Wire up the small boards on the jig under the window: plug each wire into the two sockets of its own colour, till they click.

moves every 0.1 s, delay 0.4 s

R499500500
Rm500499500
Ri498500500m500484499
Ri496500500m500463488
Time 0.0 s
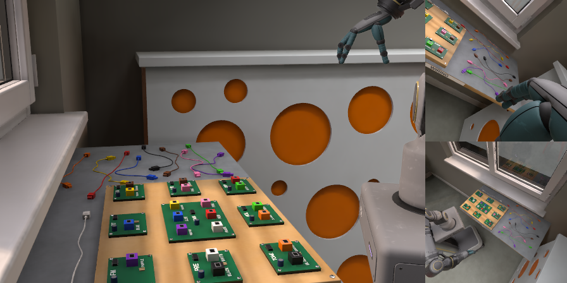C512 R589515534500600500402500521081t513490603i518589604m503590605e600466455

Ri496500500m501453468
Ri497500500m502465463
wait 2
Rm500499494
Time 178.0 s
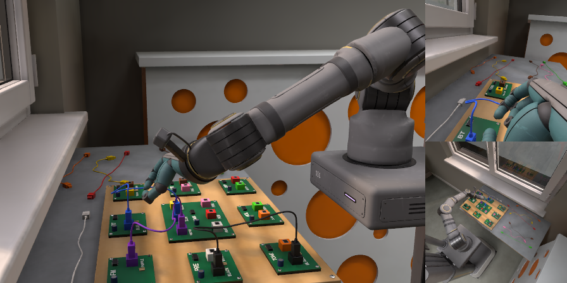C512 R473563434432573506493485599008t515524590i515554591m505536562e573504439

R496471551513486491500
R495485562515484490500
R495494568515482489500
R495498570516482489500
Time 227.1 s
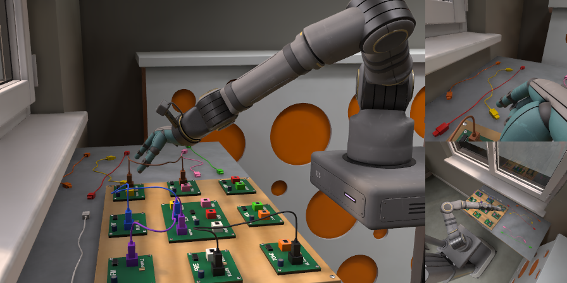C512 R463563488432573490478493597047t513499604i513582606m506536562e567495445

R487465476501501489500t500505500i500503498
R482475466501501489500i500508498
R478485457500501489500t500503500
R475493451500501489500t500503500
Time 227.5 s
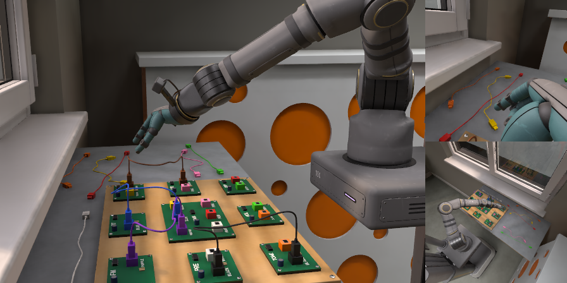C512 R462552486436576490478494597038t513506604i513577607m506536562e568485452

R475499449500501488500t500504500
R476506451500501488500
R479514456500501488500
R483526465499501488500t500502500
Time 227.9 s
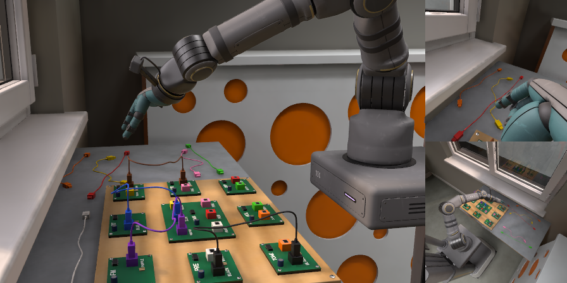C512 R458545476445583492479495598036t513510604i513582606m506536562e565480458

R487537475499501489500
R492544485499501490500
R495547493499501493500t500501500
R498543498500501495500t500501500
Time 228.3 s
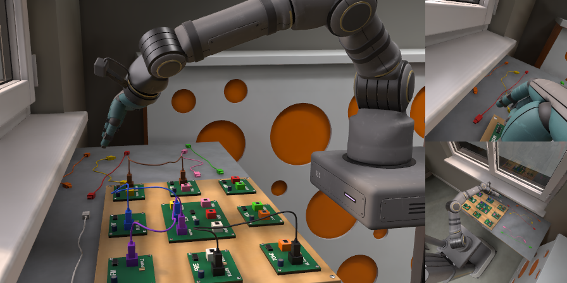C512 R451547462455589493480497598034t513514604i513583606m506536562e555488458

R499539500t500498500i500499500
R500531501500500498500t500504499i500494501m500500499
R500526501t500501500i500498499m499500500
R500520501i500501499
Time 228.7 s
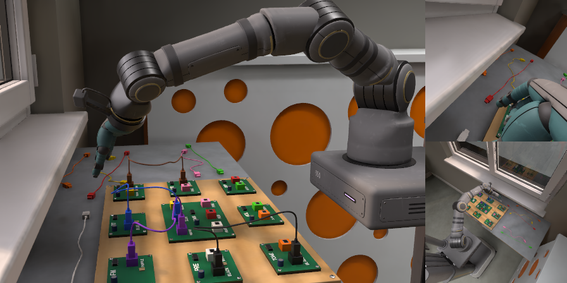C512 R449560457464593493481500598032t513515604i513584606m506536562e546498457

R500516501t500501500i500504498m500500501
Rt500502500i500504498
R500505501i500504498
Rt500502500i500504498
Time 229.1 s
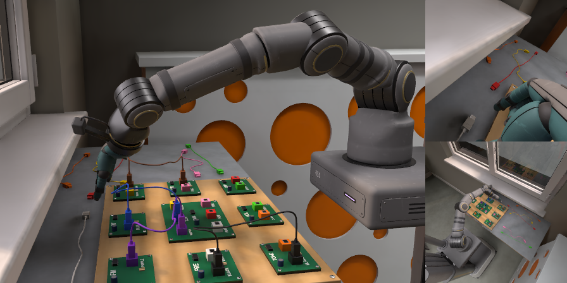C512 R449570457467594494481500598027t513516604i513577607m505536562e544504456

Rt500502500i500508498
Rt500502500
Rt500502500
Rt500502500
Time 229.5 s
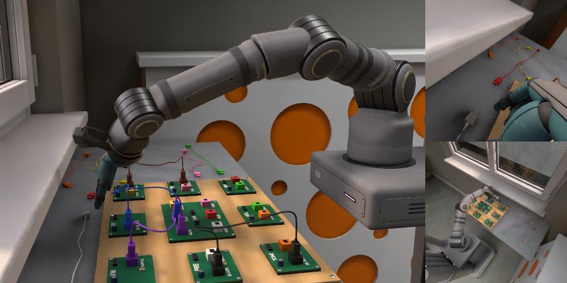C512 R449573457467594494481500598026t513518604i513577607m505536562e543506456

Rt500502500i500503499
hold
Rt500502500
hold
Rt500497500i500502499
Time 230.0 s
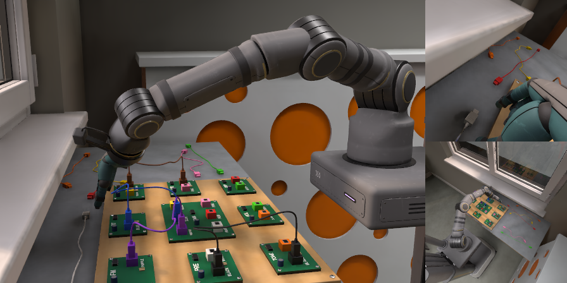C512 R449573457467594494481500598026t513521604i513582606m505536563e543506456

Rt500503499i500495501m500500499
Rt500499500i500501499m500501500
Rt500501501i500501499
hold
Rt500502500i500503498
Rt500504500
Rm500499500
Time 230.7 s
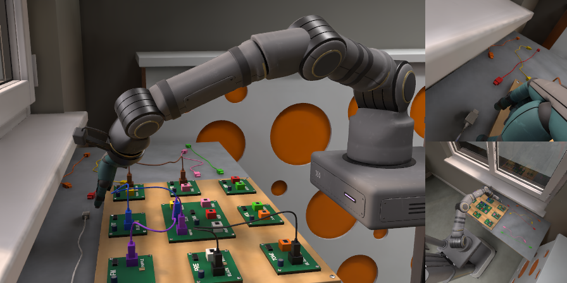C512 R449573457467594494481500598022t513523604i513577607m505536562e543506456

Ri500508498
Rt500503500
Rt500504500
hold
Rt500504500
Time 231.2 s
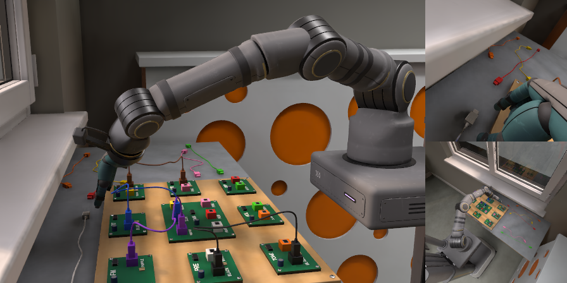C512 R449573457467594494481500598019t513525605i513578607m505537563e543506456

Rt500501499i500499500
Rt500506498i500493502m500500499
Rt500499500i500501500m500501500
Rt500500501i500501499
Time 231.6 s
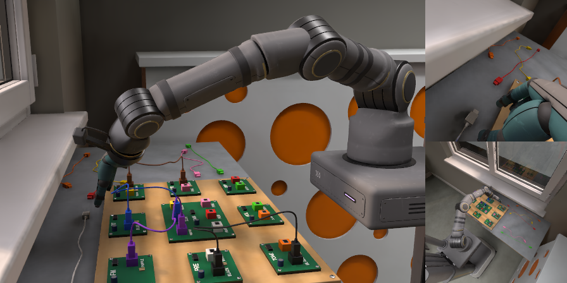C512 R449573457467594494481500598019t513529605i513584606m505536562e543506456

Rt500500501i500501499
R498505500i500499499
R495511499t500501500i500497500
R493516499i500496500
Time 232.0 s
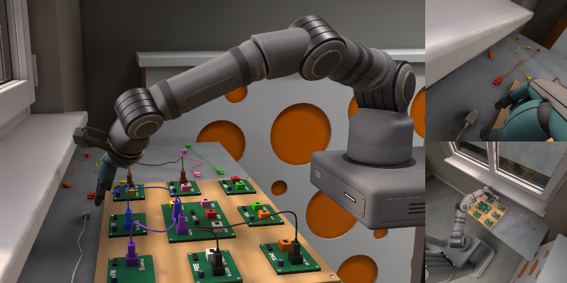C512 R449573457467594494481500598015t513532604i513581606m505537562e543506456

R493517499i500496500
R496516500i500497500m500499500
R498514500500501501500i500497500
R496510500499500503500i500496500
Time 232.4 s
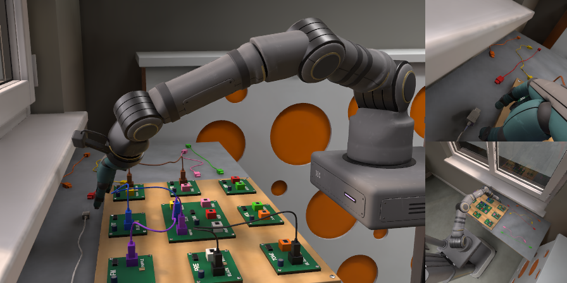C512 R448575456467594494481500598013t513532605i513579606m505537562e543507456

R494507500499500506500
R490503499498500510500i500497500
R488501499498500512500i500497500
R492494499498500511500i500496500
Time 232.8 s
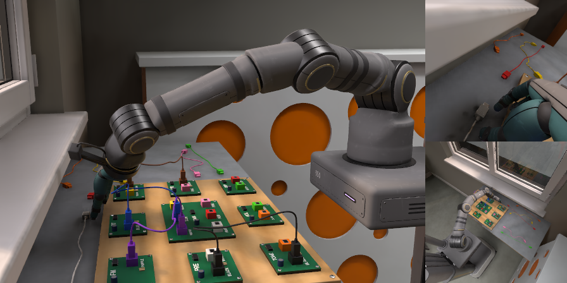C512 R447580456466594494481500598011t513532605i513574606m505536563e541511457

R499486500498500507500i500496500
R506479502i500496500
R510476502i500495500
R508481503i500495500
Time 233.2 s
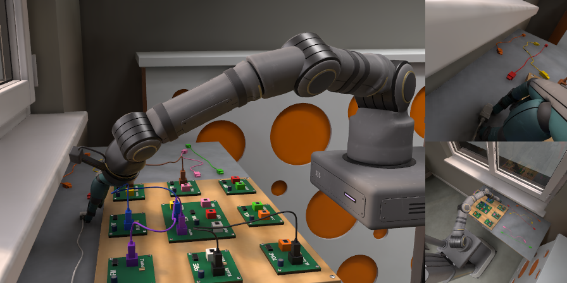C512 R443581456458590492481500598008t513532605i513570606m505536562e541513456

Ri500494500
Ri500494500
Ri500494500
Ri500494500
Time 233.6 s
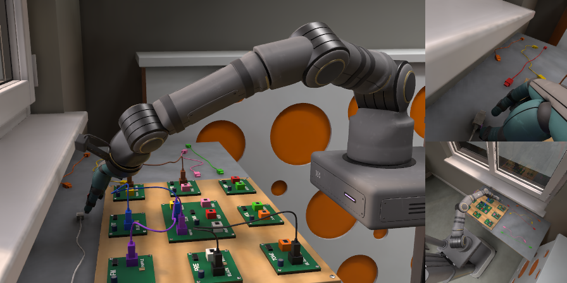C512 R445575456454588491481500598006t513532605i513565606m505536562e544509454

Ri500494500
Ri500493500
Ri500493500
Ri500494500
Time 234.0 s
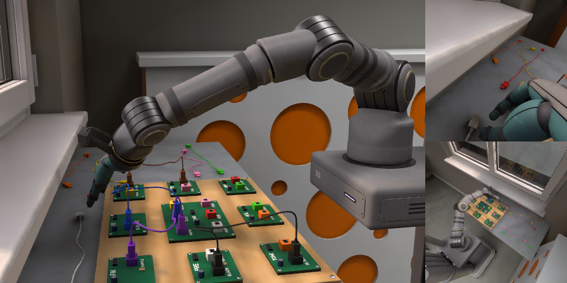C512 R445573456454588491481500598002t513532605i513558606m505536562e546506454

Rt500496501i500502501
Rt499484502i499516502
Rt499472501i499531500
Rt500469499i499533497
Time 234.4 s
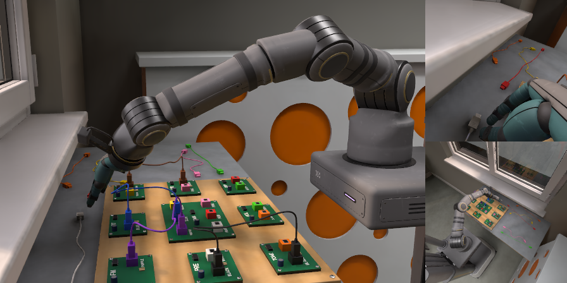C512 R445573456454588491481500598000t513532605i513550606m505536562e546506454

Rt500471497i500523497
Ri501513497
hold
hold
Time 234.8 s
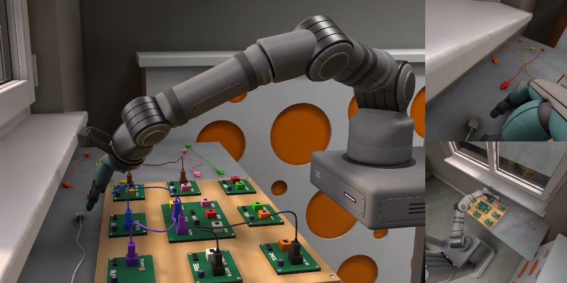C512 R445573456454588491481500598028t512513607i512571608m505536562e546506454

R500492501t500505501i500498501
R500483501500499500500t501509499i500492501
R500470501500495500500t501512494i500489496
R500459501501489499500t500513488i500488491
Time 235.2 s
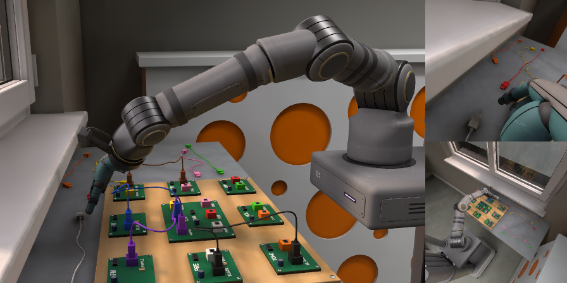C512 R445573456454588491481500598059t512490603i513589604m505536562e546506454

R500451501501483499500t500511488i500489487
R500447502501479499500t500511492i500490491
R502447506501477499500t501509496i501490495
R504450510501476499500t500500499i500500501
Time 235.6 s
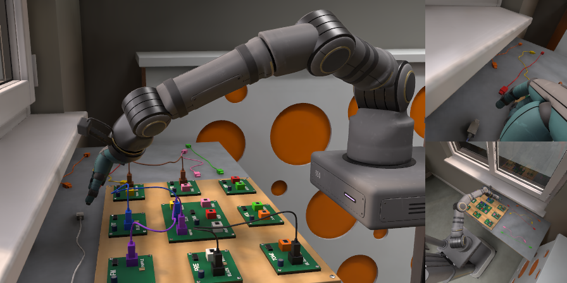C512 R445568456454588490479500598043t513502601i513578603m505536562e546504454

R509467519501475498500t500502499i500498499
R514489527501475498500t499501500i500497499
R513515525501475498500t500505499i501492497m500500498
R508535516501475499500t500501500i500498500m500501500
